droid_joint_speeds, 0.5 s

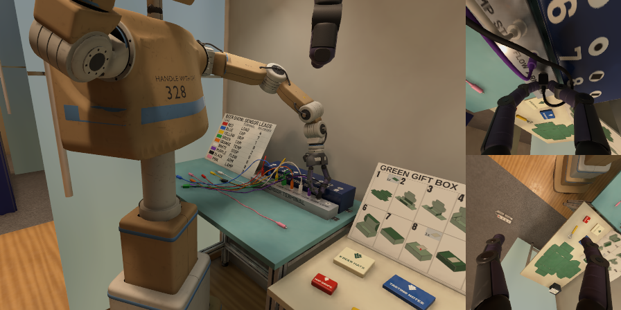R joints 151 5 146 70 58 76 115, 418 -398 1372, 0 0 -100, 0 100 0, 126, tips 0 -74 146, 0 74 147. L joints 81 38 -123 62 -36 16 -20, 486 352 920, 17 -23 -96, 81 59 0, 11, tips 0 14 145, 0 -13 146. Torso joints 670. Base. Camera 413 -678 1352, -25 92 -29, 96 27 3

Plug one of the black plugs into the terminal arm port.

[-0.01, 0.01, 0.01, -0.01, -0.01, 0.01, 0.00, 0.00, 0.000, 0.000, 0.000, 0.000, 0.000, 0.000, -0.03, 0.05, 0.01, 0.16, 0.07, -0.24, 0.01, 1.00, 0.000, 0.000, 0.000, 0.000, 0.000, 0.000, 0.000, 0.000, 0.000, 0.000]
